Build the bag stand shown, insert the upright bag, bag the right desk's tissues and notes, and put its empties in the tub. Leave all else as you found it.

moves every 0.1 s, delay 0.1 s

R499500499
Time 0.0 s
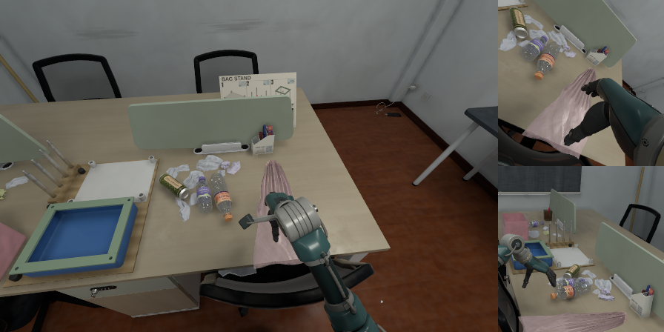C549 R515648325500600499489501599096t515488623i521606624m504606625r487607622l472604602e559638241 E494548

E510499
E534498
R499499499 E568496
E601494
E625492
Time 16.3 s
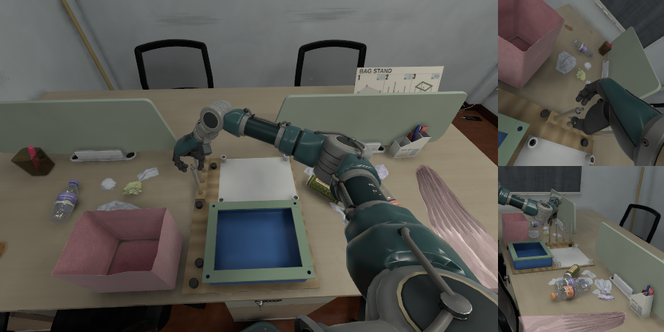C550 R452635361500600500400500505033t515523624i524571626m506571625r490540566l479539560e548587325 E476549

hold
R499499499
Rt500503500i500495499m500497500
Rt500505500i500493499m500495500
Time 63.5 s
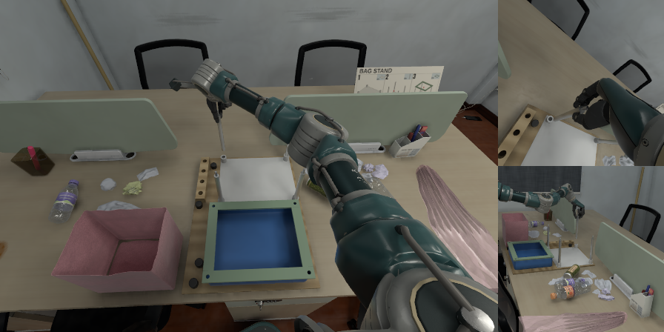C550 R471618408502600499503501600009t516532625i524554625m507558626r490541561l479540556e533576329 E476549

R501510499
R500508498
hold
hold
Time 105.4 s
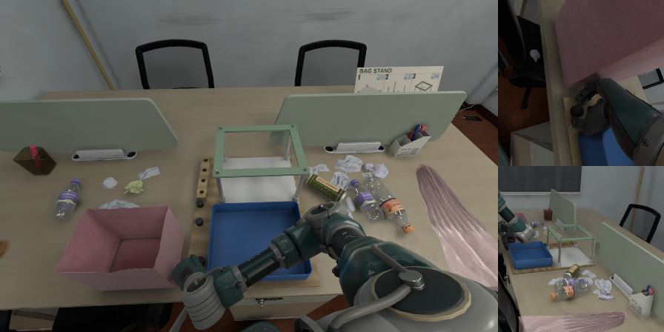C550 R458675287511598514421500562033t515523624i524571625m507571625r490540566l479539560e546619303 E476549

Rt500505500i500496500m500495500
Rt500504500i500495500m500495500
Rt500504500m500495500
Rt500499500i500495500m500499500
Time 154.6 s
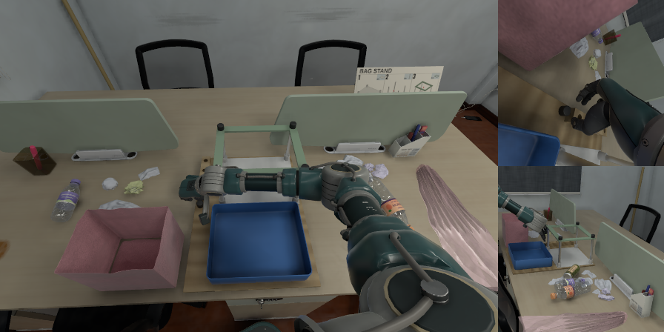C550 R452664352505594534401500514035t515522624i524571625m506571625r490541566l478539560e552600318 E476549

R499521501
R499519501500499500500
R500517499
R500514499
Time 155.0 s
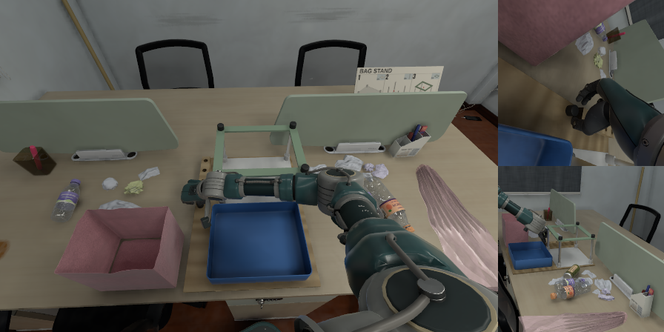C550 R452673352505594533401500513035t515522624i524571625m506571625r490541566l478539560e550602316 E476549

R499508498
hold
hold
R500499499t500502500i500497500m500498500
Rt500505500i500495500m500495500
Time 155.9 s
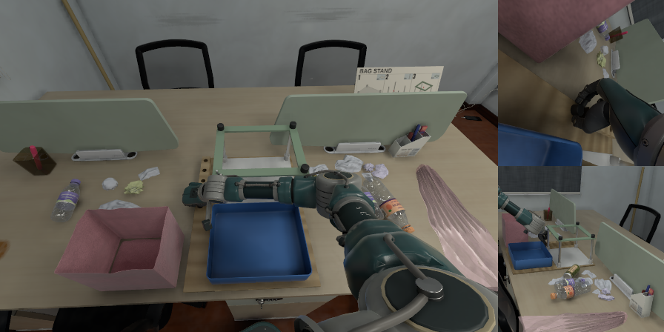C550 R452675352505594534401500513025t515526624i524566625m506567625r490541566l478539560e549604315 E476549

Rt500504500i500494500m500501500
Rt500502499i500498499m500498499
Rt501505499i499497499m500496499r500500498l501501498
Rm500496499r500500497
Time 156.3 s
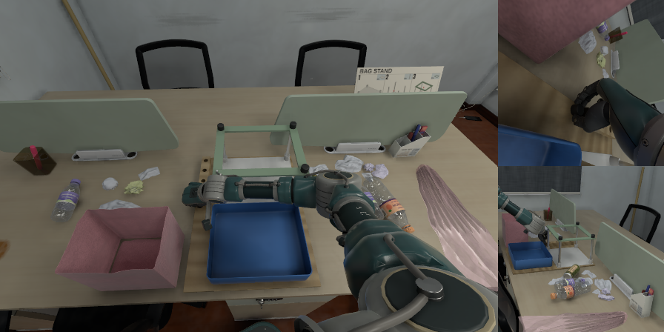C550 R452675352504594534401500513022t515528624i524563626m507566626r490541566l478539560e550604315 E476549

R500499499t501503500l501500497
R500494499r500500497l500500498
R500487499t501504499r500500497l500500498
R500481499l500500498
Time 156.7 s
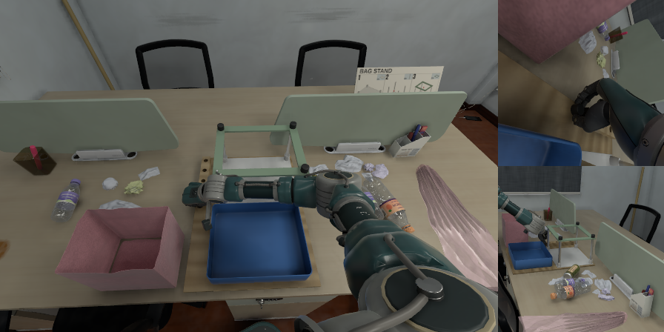C550 R452675352505594534401500513021t515528624i523564626m507564626r490540563l479539557e550604316 E476549

R500480500r500501498l500501498
R500483500
R499489499i500495498r500501498l500501499
R499495498i500496499r500500499
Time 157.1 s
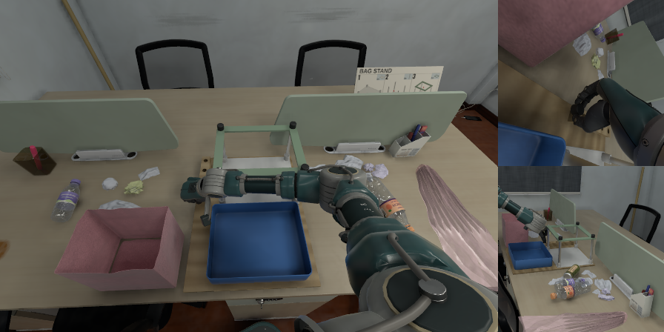C550 R452668353505594534401500513020t515529624i523563626m507563625r490541560l478540554e551601317 E476549

hold
Rr500500501l501499501
hold
hold
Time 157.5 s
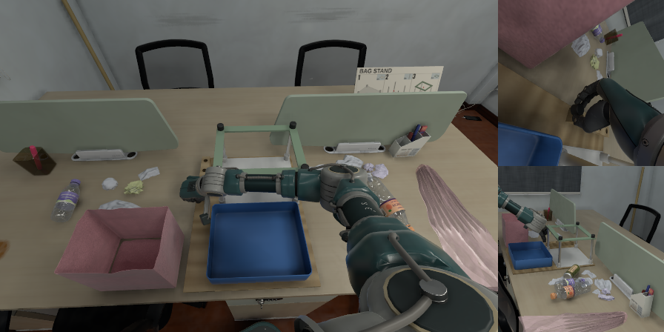C550 R452667352505594534401500513020t515528624i524563626m507563625r490541560l479540555e551601317 E476549

hold
hold
R499499498
hold
hold
R499499499
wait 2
R500490498501501500500
R500481498501502500500
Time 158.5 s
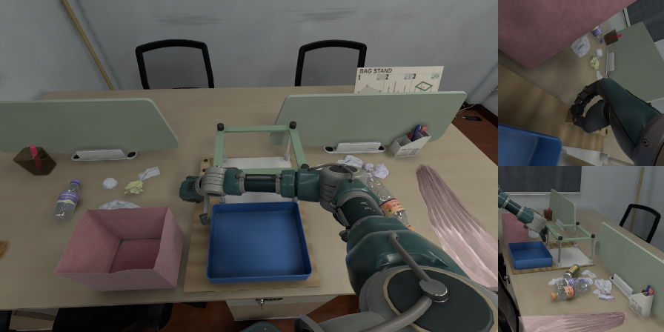C550 R452666352505594534401500513020t515528624i524563626m507563625r490541560l479540555e551601317 E476549

R501473496500506500500e505491505
R503471494500510500500
R504472491500515500500
R504474489500518500500
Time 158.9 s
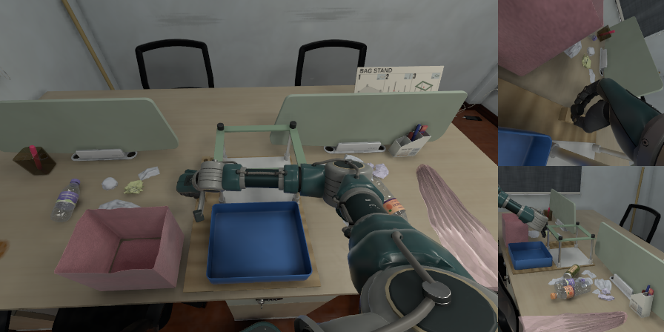C550 R453655351508594534403500523020t515528624i524563626m507563625r490541560l479540555e553598318 E476549

R503476488500519500500t501505499i499495499
R503476489500520500500t501506499r500500499l500501499
R504476490500520500500
R505475490500520500500
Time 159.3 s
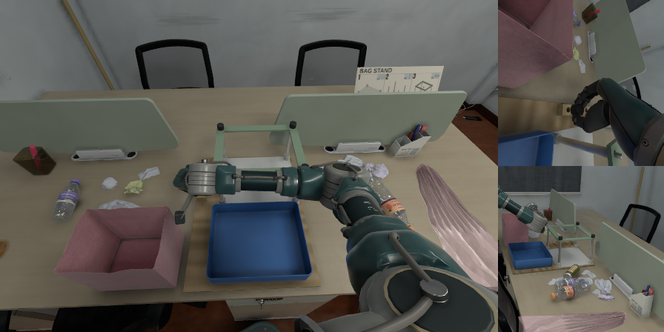C550 R455646347516594530413499549019t515528624i524563626m507563625r490541560l479540554e552600318 E476549

R505475489500520499500
R505476489500520499500e483498504
R504477490500520499500
R504478491500520500500
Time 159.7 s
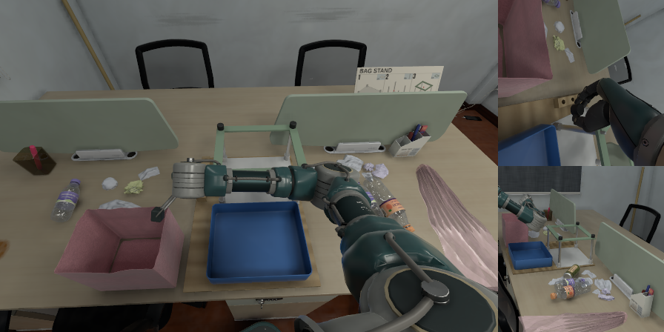C550 R458635342525594523432499573019t515529624i524563626m507563625r490541560l479541554e545600319 E476549

R504480492500520500500
R505481494500519499500
R505483497500519499500
R505484499500520499500
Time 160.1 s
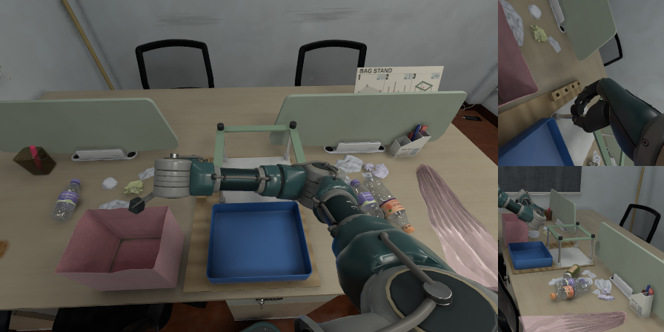C550 R460628340529594517451499587019t515529624i524563626m507563625r490541560l479541554e539601319 E476549

R504487499500520500500e483490506
R503488500500519500500e489459522
R505490502500519499500t502505499e493439529
R508491506499520499500e493438524
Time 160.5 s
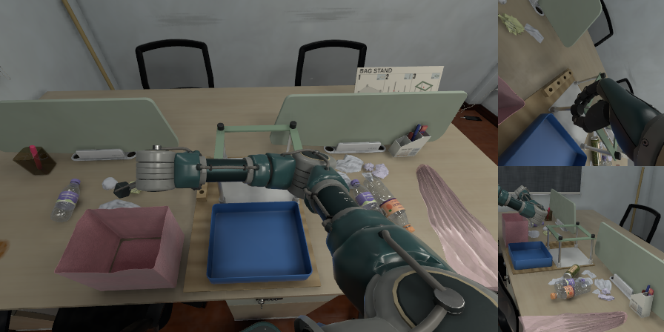C550 R462623340533594509477499597019t515528624i524563626m507563625r490541560l479541554e533594323 E476549

R507494506499520500500t502506499i499495498e492451515
R506494507499520500500t501506499e490462509
R506496508500520500500e491469506
R506496510500520500500e492473504
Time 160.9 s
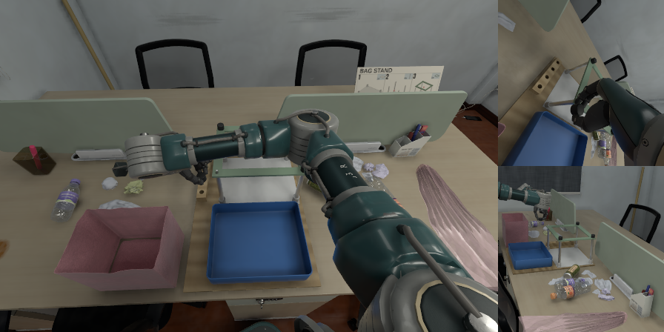C550 R465620343534594498505500600019t516528624i524563625m507563625r490541560l479541554e530573330 E476549

R507497510500520500500t501505499m500499500e493476503
R507497510500520500500t501506499e493479502
R506497509500520500500t501505499i500496499e493482501
R506497509500520500500e492486500
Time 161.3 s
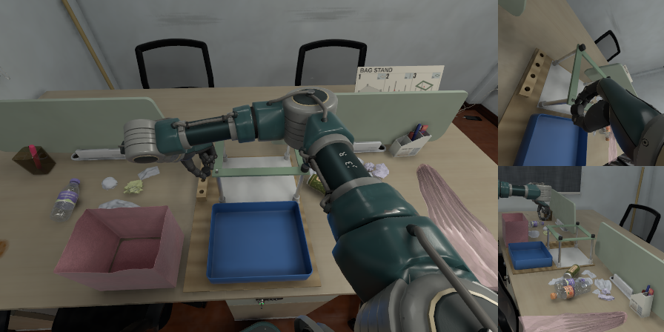C550 R468619347532594489533499594019t515528624i524563625m507563625r490541560l479541554e527563331 E476549

R506497509500520500500r500500501l500499501e493486499
R507498510500519500500t500505499i499496499e494487500
R507498509500518500500e493488500
R506498508500517500500e495493500
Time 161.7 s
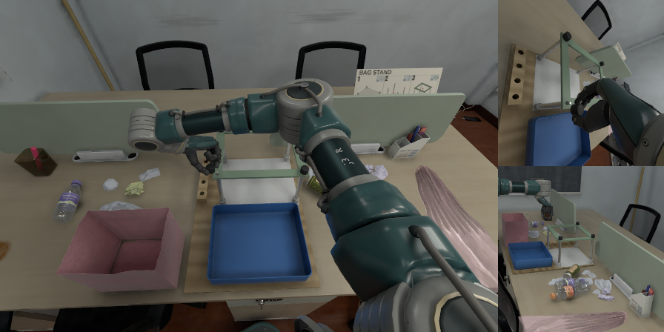C550 R470619351528594481558500582020t515528624i524563626m507563625r490541560l478540555e524558331 E476549

R504495506500514500500
R504499504500511500500
R503500502500508500500
R502499502500505500500
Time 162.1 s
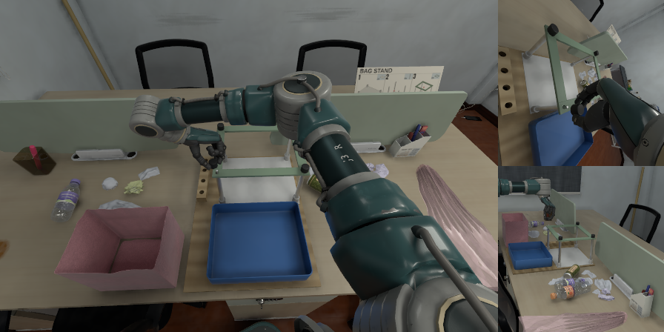C550 R472618354523594476572500569019t515528624i524563626m507563625r490541560l478540555e522556331 E476549

hold
hold
hold
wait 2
R501504499
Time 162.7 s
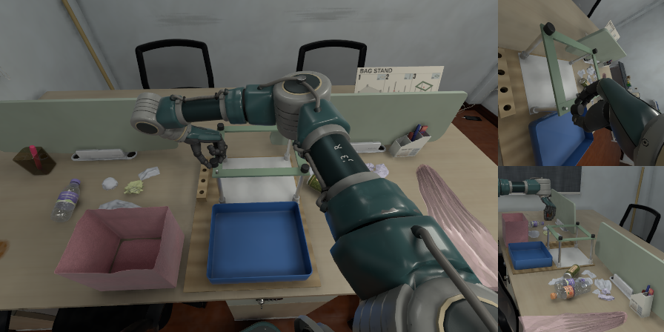C550 R473618354523594475574500567019t515528624i524563626m507563625r490541560l478540555e522556331 E476549

R502509499
R502512499
R502512500
R501510500
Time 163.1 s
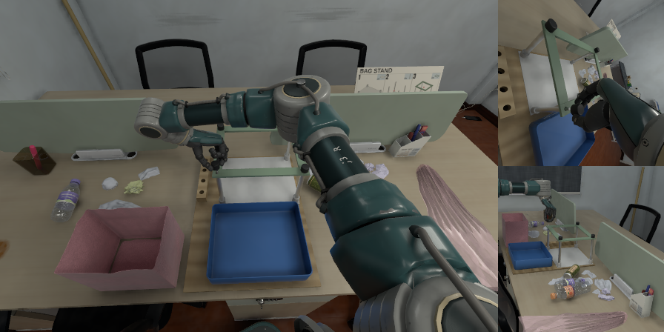C550 R473621354523594475574500567019t515528624i524563626m507563625r490541560l478540555e522558331 E476549

R501508499
R500506498
R500505498
R500504499
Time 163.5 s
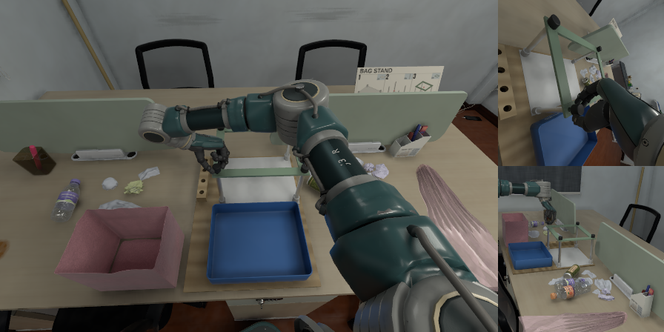C550 R474625354523594475574500567019t515528624i524563626m507563625r490541560l478540555e523560331 E476549

R499504499
R499504499
R499503498
R500502498
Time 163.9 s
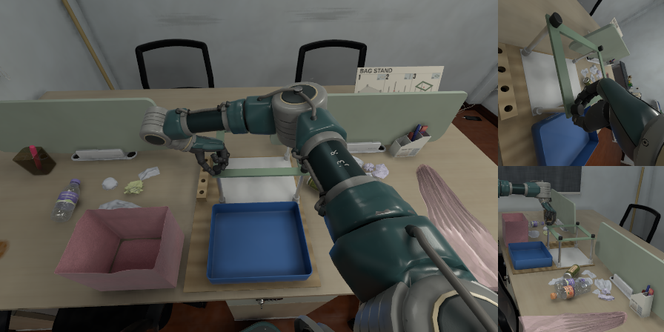C550 R474627355523594475574500567019t515528624i524563626m507563625r490541560l478540555e522561331 E476549

hold
hold
Re485462497
Re485462497
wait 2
Rt501502499i500498499m499500500
Rt499500500i500499500m500499500
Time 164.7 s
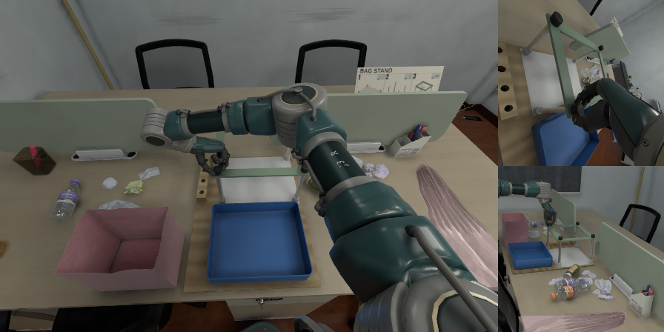C550 R474627355523594475574500568020t515528624i524563626m507563625r490541560l478540555e522561331 E476549

Rt500499500i500501500m500501500
Rt500498500i500502500m501502500
Rt500498500i500503500m500503500
Rt500497500i500503500m500504500
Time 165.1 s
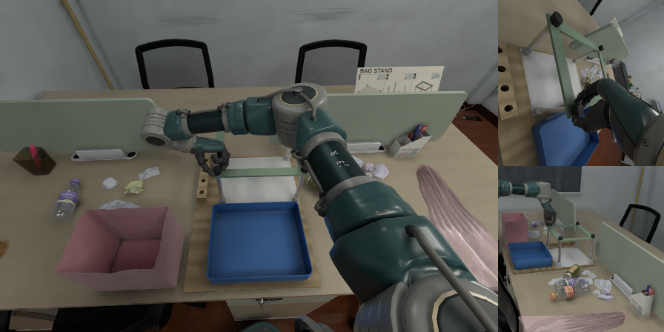C550 R474627355523594475574500568023t515526624i524564626m507564625r490541560l478540555e522561331 E476549

Rt500496500i500506500m500506500r500500502l500500502
Rt501498500m500505500r500499503l501499502
Rr500499504l501499503
hold
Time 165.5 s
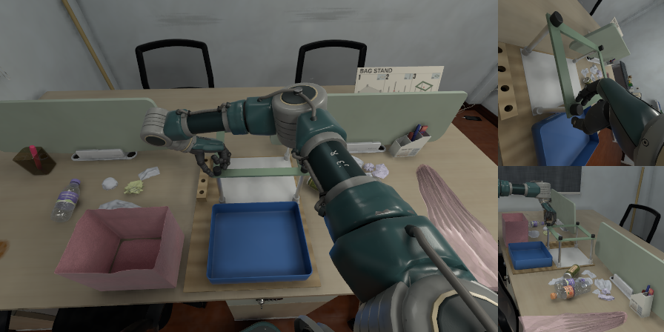C550 R474627355523594475574500568032t515523624i524570626m507570625r490540563l479539557e522561331 E476549

R499496499r500500502l500500502
R499489499e499486500
R499485499r500500501l500500501e498480501
R500485498502501501500e501482500
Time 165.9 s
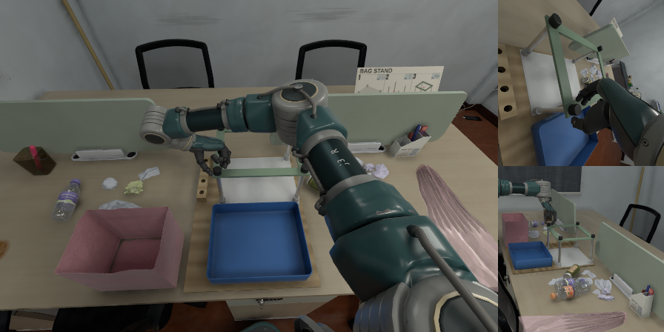C550 R474625355523594475574500567033t515523624i524571626m507571625r491540565l479539559e522560331 E476549

R500491498503501503500t500505500i499494500m500494500
R500494499505500505500e507483500
R500498499507500506500t500505500i500494500m500494500e506481500
R500497499508500506500t500504500i500494500m500494500e507479499
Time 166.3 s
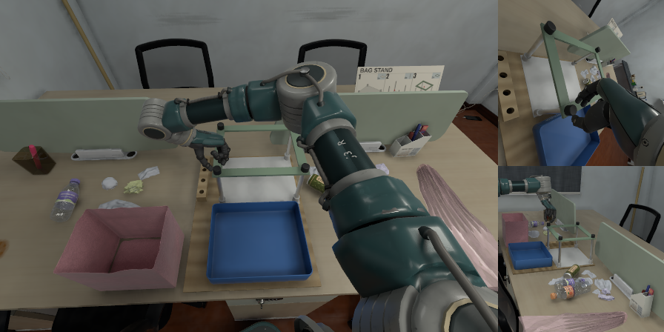C550 R474621355518596480574500567023t515527624i523566626m507566626r491540566l479539559e524552331 E476549

R499498499507500506500t500504500i500494500m500494500
R500500499505500505500t500504500i500494500m500494500e506493500
R500499499503500503500t500504500i500494500m500494500
R500499499502500502500t500504500i500494500m500494500
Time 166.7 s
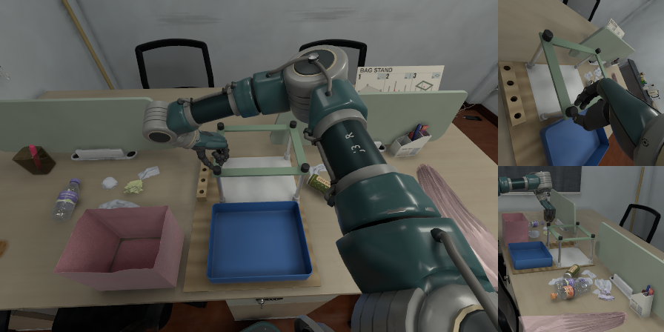C550 R473621355510599489574500567012t516532624i524559626m507559626r491540566l479539559e527546331 E476549

R499502498t499504500i500494500m500494500
R499507498t499505500i500494500m500495500
R499511498t500505500
R500512499t500505500
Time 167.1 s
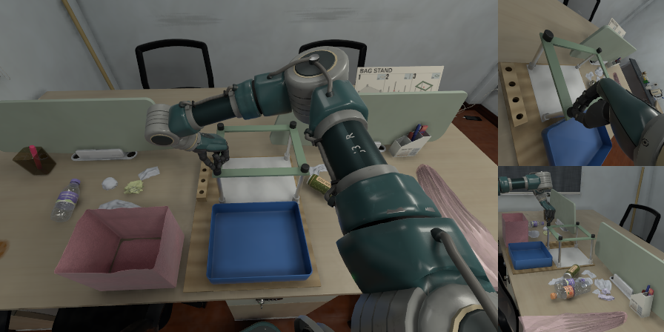C550 R473623355509599490574500567000t515537624i524552626m507552626r491540566l479539559e527547331 E476549

R500513498t500502499i500497499m500499499
R500516498t501507498i499496499m499497499r500500499l500500499
R500516498t502509497i499495498r500500497l500500498
Rl501500497
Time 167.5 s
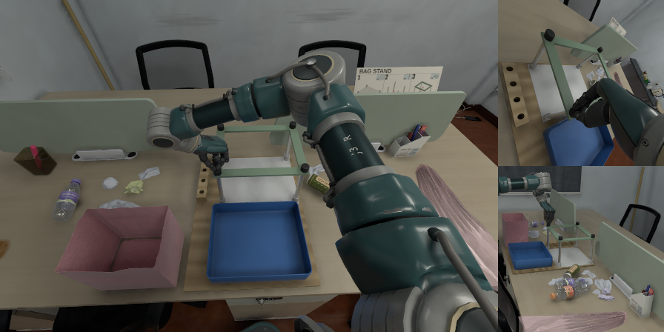C549 R473625357508599490574500567000t512537624i524550626m506548624r491540565l479539559e526548332 E476549

Rt504508498r500500497
R502515498r500500497l501501497
hold
hold
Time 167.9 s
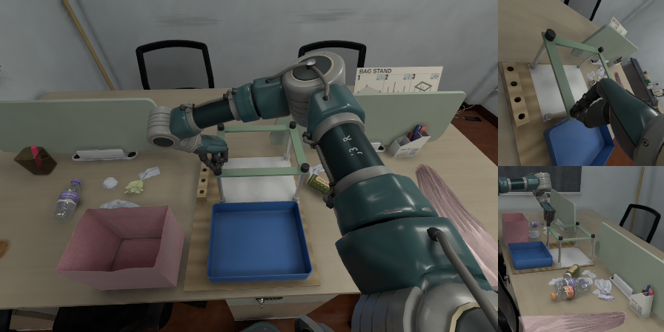C549 R473625357508599490574501567000t511537624i524547624m506547623r491540561l479539555e526549333 E476549

R502509497r499501498l500501499
R502501497
R501492498
R500483498
R500479497501500499500t503508498i500502500m500498499r500501499l500500499e499488499
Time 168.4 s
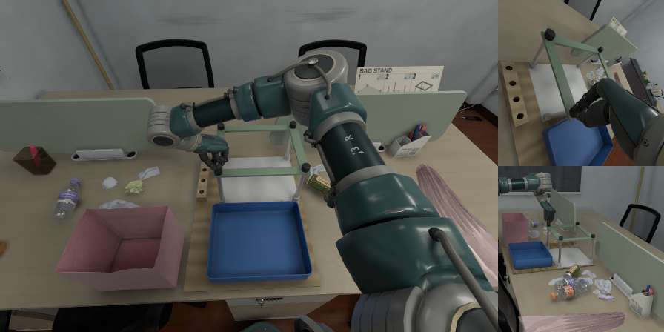C550 R473624356509599489574501567000t513538624i523545624m506548625r490541559l479541554e527548331 E476549

R500483496t503509497i500501500r500501498l500501498e499490499
Re499493499
R499497499r500501498
Rl500500499
